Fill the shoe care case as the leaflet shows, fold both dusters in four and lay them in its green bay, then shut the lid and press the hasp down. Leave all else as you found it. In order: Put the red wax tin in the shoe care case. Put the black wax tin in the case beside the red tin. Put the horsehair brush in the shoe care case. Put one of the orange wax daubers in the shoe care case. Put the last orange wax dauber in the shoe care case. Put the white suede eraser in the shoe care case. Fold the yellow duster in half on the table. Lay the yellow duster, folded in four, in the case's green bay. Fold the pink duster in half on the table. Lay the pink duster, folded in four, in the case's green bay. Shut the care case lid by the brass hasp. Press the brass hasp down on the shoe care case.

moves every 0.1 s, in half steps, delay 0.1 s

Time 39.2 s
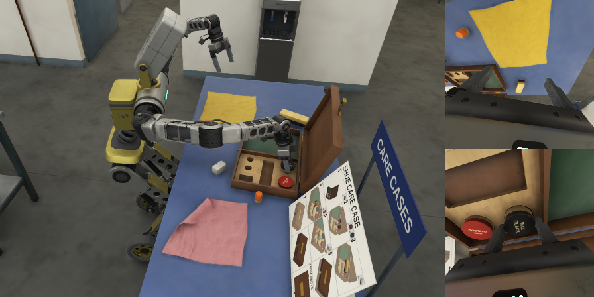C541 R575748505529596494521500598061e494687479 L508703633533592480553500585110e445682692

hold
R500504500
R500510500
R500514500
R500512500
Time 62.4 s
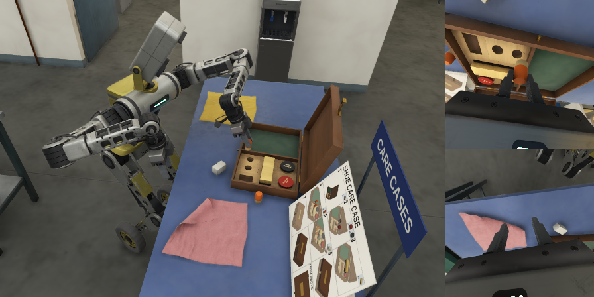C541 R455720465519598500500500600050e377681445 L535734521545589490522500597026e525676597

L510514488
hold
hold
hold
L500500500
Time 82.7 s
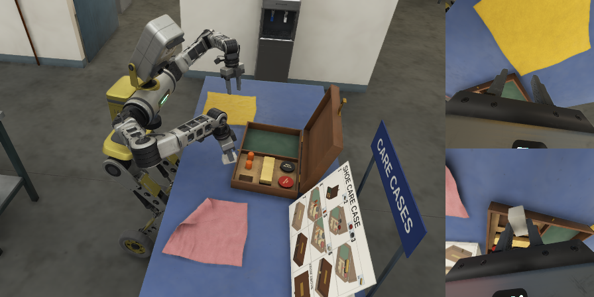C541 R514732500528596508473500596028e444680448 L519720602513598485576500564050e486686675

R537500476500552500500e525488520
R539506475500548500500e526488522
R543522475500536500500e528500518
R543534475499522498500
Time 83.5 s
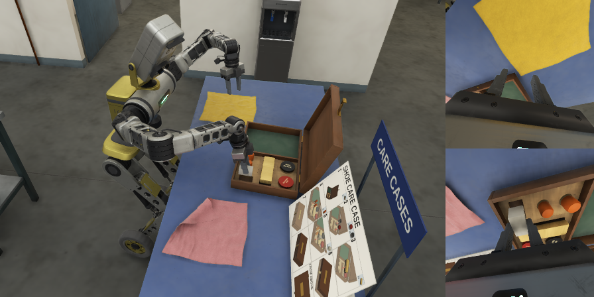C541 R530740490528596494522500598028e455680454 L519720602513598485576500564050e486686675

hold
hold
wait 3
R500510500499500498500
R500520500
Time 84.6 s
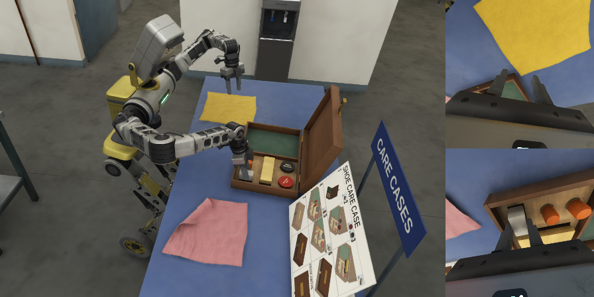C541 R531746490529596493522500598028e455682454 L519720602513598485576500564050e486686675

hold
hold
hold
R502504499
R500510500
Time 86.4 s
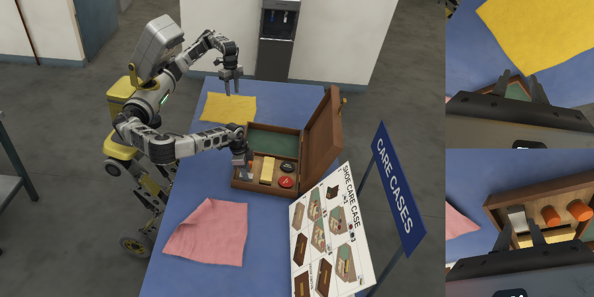C541 R530745490529595494520500598040e455683454 L516722598511598483582500557040e487686674

R461462518498466501500 L448534441497548499500
R450488522498452501500 L447536439497550499500
R444500527499448503500 L446538442497550499500
R442502528499448503500 L446538442497548499500
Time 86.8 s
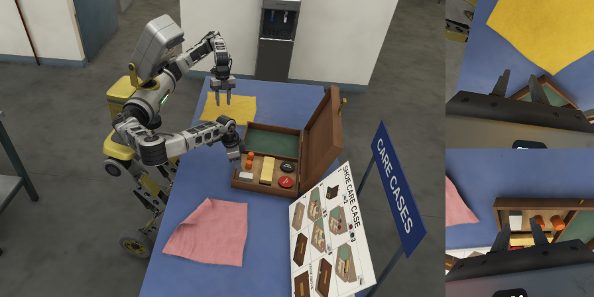C541 R521739494529596502491501600040e449681450 L504730586505598479597500524040e492686669

R444500527499446503500e469504482 L446536442496548500500e534494457
R442500525499446503500 L448534445496546500500
R441500526499448503500 L461526458497534499500
R441502526499448503500 L477516475499522498500
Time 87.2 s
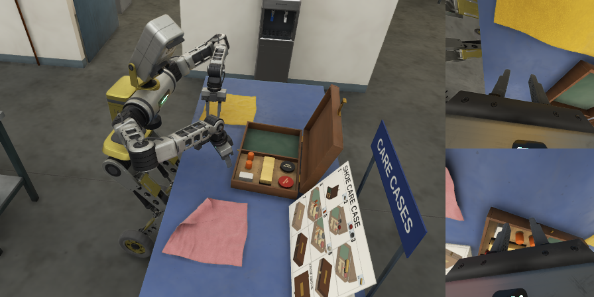C541 R508739500525596512452502588040e442682446 L493738573497597476599500489040e500685660

R441500526499446503500 L488508489
R441500526498446501500 L496502498498502501500
R441500526498448501500e481502493 L500500500
R441500526499448503500e485500495 L502500499500500500500
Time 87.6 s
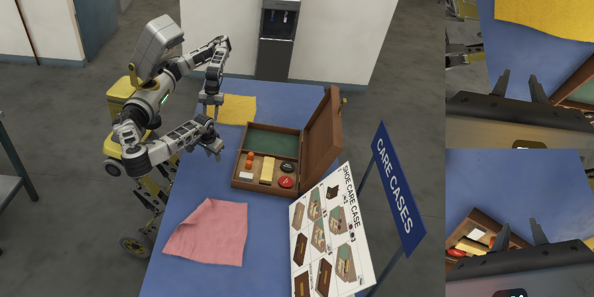C541 R495739506517596520421502561040e437685443 L491739571495597475598500482040e503686656

R441500523499448503500
R443502522499450503500
R455500519499460503500
R472500511499474503500
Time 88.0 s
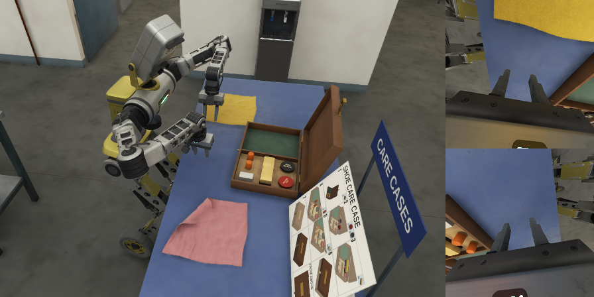C541 R482739511507597524404501527040e434686442 L491739571496597476598500482040e503686656

R486500504500486500500
R496500500500496500500
R500500500
hold
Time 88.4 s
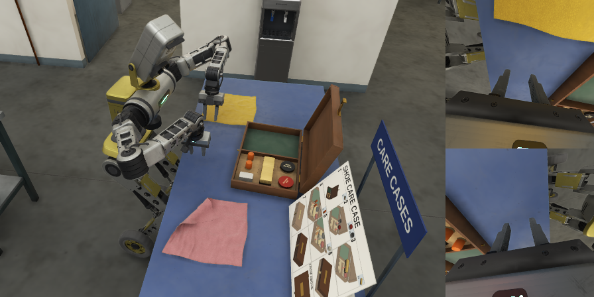C541 R480739512505597524402500518040e433686441 L491739571496597476598500482040e503686656

hold
B500500496
B500500489
B500500480
B500500472
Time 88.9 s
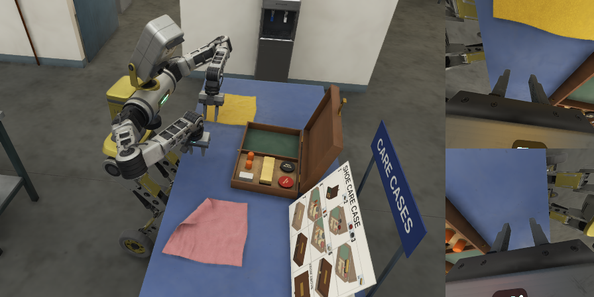C541 R479739511505597524402500520040e432686441 L491739570495597476598500480040e504686655

B500500465
B500500459
B500500452
R499500498 B500500445
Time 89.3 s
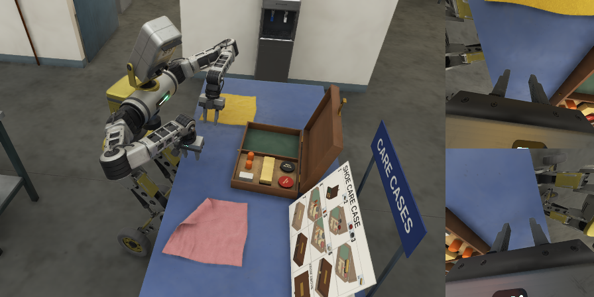C541 R473739505508597523405500530040e418686440 L491739562493597476595500470040e513686645

B500500439
B500500435
B500500430
B500500426
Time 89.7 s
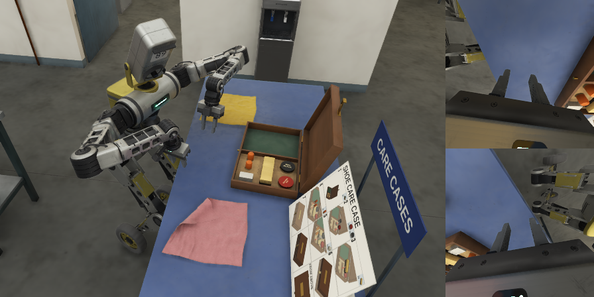C541 R460739495512597522412500547040e395686442 L488739548489597478588500453040e525686625

L498500499 B500500423
B500500421
B500500420
B500500419
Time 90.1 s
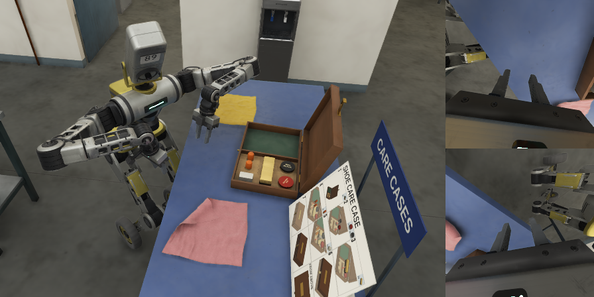C541 R442739486516597518425500566040e366686450 L482739531484597481575500434040e536686597

B500500419
B500500420
B500500421
B500500424
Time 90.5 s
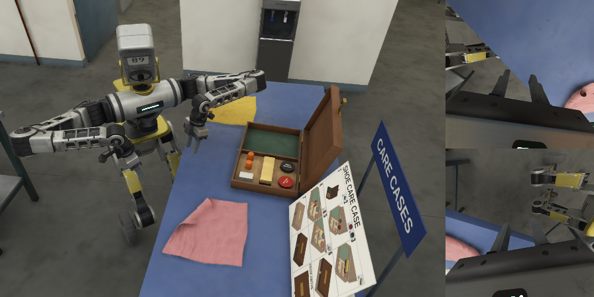C541 R421739482521597514444500583040e338686466 L470739516480597486556500417040e540686566

B500500427
B500500431
B500500435
B500500440
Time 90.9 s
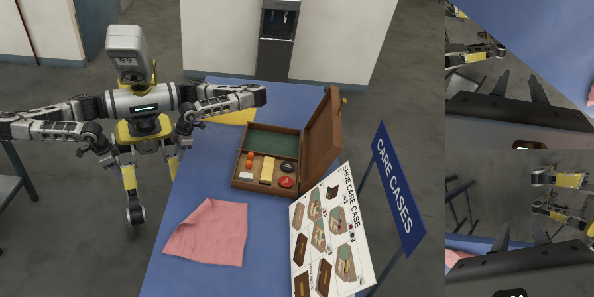C541 R401739483523597509464500593040e317686486 L457739504477597491536500407040e536686538

B500500446
B500500453
B500500460
L502500500 B500500467
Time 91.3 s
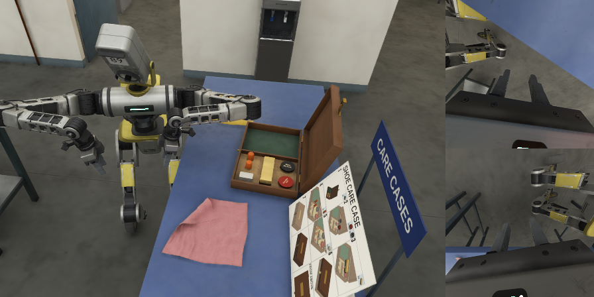C541 R387739486524597505481500598040e304686503 L446739498476597495519500402040e529686518

B500500474
R502500500 B500500482
B500500490
B498500496
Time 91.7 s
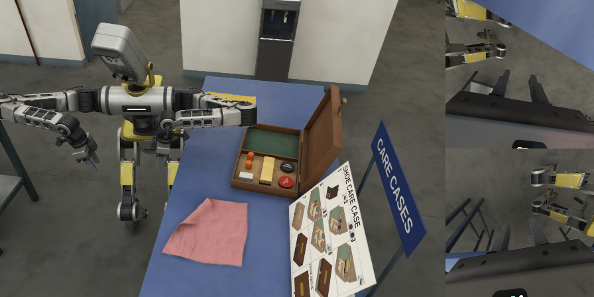C541 R381739489524597503489500599040e300686513 L440739496476597497511500401040e525686509

B492500500
R501500502 B481500501
B469500500
L501498504 B459500499
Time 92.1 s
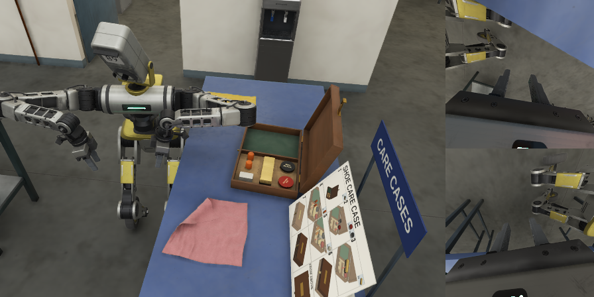C541 R380739493524597503490500599040e299686517 L440739499475597497511500401040e525686512

B450500499
B444500500
B439500500
B436500500
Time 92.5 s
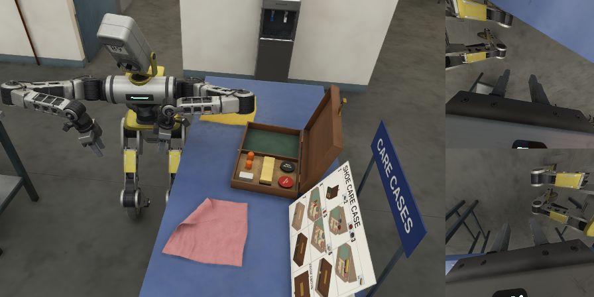C541 R380739514524597503490500599040e299686538 L439739520475597497511500401040e524686533

B435500500
B436500500
B440500500
B445500500
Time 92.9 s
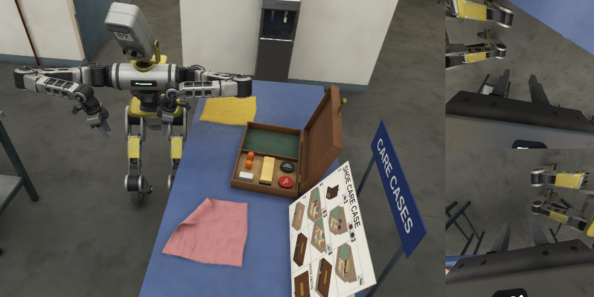C541 R379739543524597502490500599040e298686567 L439739549475597497511500401040e524686562

B452500499
B461500499
B471500500
B481500500
